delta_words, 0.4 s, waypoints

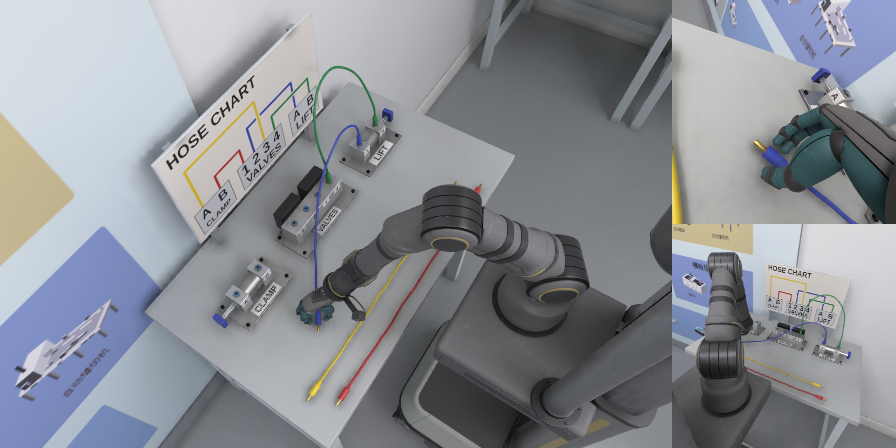R -118 1138 414, 0 99 -11, -100 0 -4, 26, tips 13 20 104, 20 58 106, 5 59 106. Base. Camera 1152, -6 86 50, 100 7 0

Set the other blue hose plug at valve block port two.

R right 1 down 5 away 1 tipaway 0 close 6t500504500i500494499m500495499 B501501500
